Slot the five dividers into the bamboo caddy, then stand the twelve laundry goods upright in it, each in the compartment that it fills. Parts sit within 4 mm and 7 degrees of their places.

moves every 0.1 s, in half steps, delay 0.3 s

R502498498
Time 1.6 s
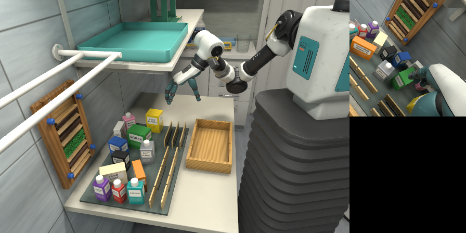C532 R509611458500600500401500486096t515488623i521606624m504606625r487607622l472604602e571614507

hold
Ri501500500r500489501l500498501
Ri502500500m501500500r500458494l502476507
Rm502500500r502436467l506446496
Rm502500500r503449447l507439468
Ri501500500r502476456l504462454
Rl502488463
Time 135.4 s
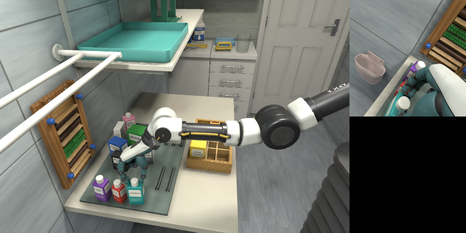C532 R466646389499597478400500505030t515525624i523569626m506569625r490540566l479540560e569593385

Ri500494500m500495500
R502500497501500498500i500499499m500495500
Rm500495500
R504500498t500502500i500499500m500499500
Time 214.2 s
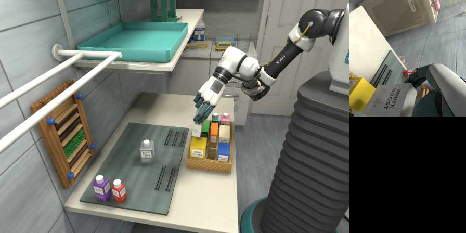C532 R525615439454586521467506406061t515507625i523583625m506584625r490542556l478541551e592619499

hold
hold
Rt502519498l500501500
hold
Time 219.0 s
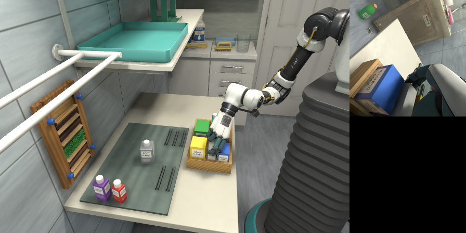C532 R537651436458590510480501402064t515505624i524584625m507584626r490543556l478542551e619626503

Rt501499500r500498506l500499504
R502494498r500499504l501499503
R502474500t500502500r500500503l501499506
R500450500t500507500i499493500m500494500r500500505
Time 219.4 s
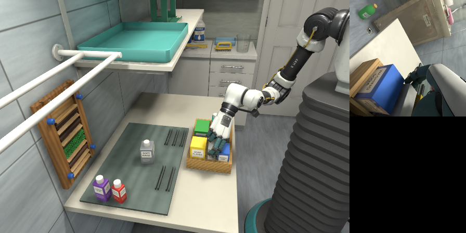C532 R537651436458590510480502402076t514501624i524591625m507591626r490540558l478540553e619626503

R486434500498502498500t500513500i499487500m500488500
R468434502497506492500t500513500i500487500m500488500
R432454506493514485500t500512500i500488500m500488500
R398476512492522479500t500510500i500490500m500489500
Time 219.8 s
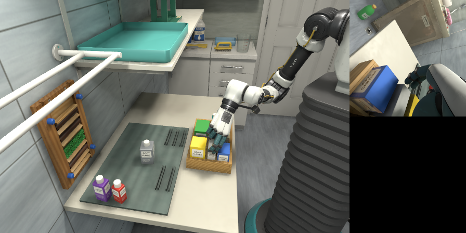C532 R537646436458590510480501402069t515505624i524588625m507589626r490540564l479539559e617625504

R377494518489524473500t500508500i500495500m500494500
R380502521487522474500t500502500i500496500m500496500
R404500521486514478500t500502500
R434500516489508486500m500497499
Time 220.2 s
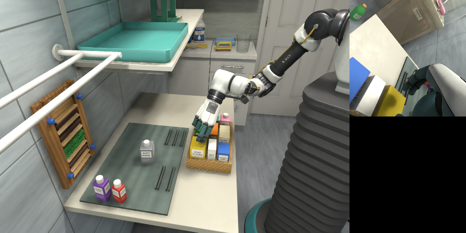C532 R523639438469594510470500405038t515519624i524573625m507573626r490540566l479539559e602619506

R467498510495504493500t501508498i500496499m499495498r500500498l500501499
R490498502498502498500t500502500i500499500m500498500r499500500l500501500
Ri500501500m500501500r500500501
Rm500503501l500500501
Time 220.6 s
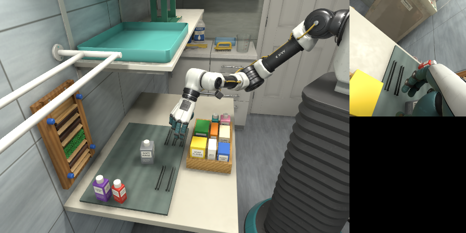C532 R505640441483598504462497408033t515522624i524570625m507570625r490540566l479539559e587610504

R504496499
Rt500499500 B502501500
B507503500
B514506500
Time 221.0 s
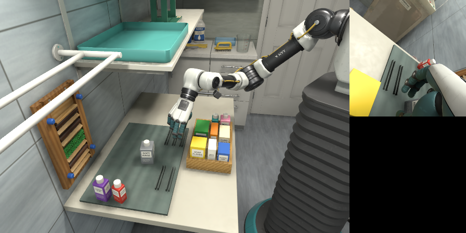C532 R505640442483599504461497408031t515524624i524570625m506570625r490540566l479539559e586609504

B522509500
B530512500
B537514501
B542517501
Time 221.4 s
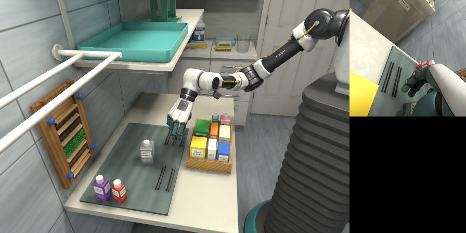C532 R504639439483598504461497408032t515523624i524570625m506570625r490540566l479539560e585609502

B546519501
B548520500
B550520500
B549520501
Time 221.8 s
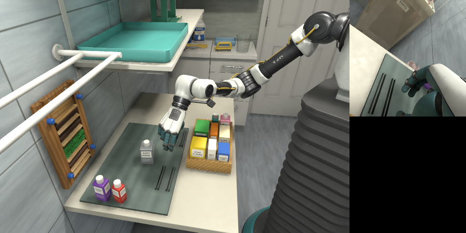C532 R496640423483599504461497408032t515523624i524570625m506570625r490540566l479539560e578610487

B549520501
B547519501
B544517500
B539515500
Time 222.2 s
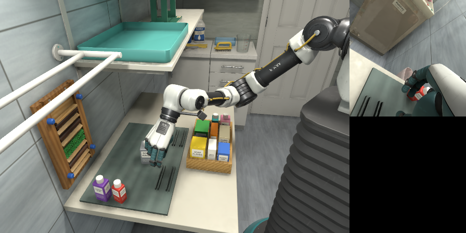C532 R486640403483599504462497408032t515523624i524570625m506570625r490540566l479539560e568609468

B533513500
B526511501
B519508501
B511505500
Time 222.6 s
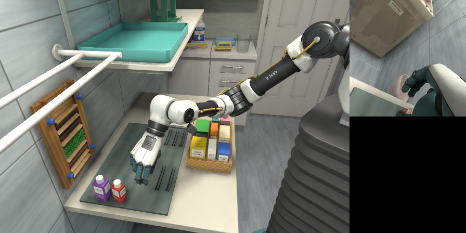C532 R477640385483599504462497408032t515523624i524570625m506570625r490540566l479539560e559609451

hold
hold
hold
hold
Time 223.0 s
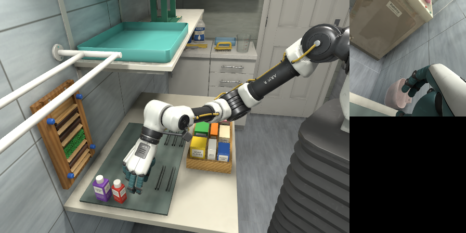C532 R474640378483599504462497408032t515523624i524570625m506570625r490540566l479539560e555609443

hold
hold
hold
hold
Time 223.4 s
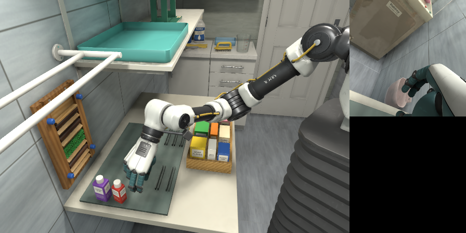C532 R474640380483599504462497408032t515523624i524570625m506570625r490540566l479539560e555609442

hold
R483494509499502494500
R459492521498504488500
R429486536495510483500
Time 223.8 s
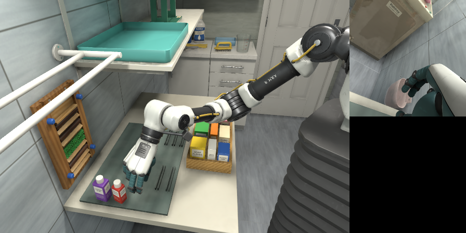C532 R474640379483599504462497408032t515523624i524570625m506570625r490540566l479539560e555609442

R410488546495514481500
R410494544495516483500
R421504538496516489500
R453518524497512494500
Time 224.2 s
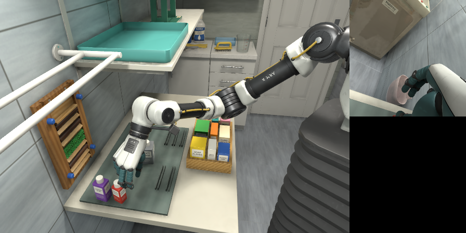C532 R465639384492600502458498409032t515523624i524570625m506570625r490540566l479539560e550605440

R476526514500506498500
R495520505
R500506502
hold
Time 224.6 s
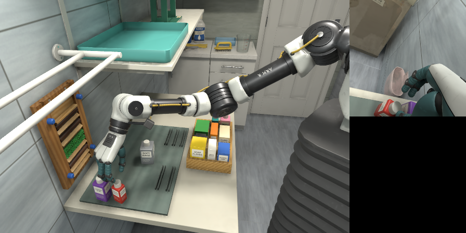C532 R452641390500600500450500414032t515523624i524570625m506570625r490540566l479539560e540597431

hold
R504496499500502500500
hold
R504502499
R504514499
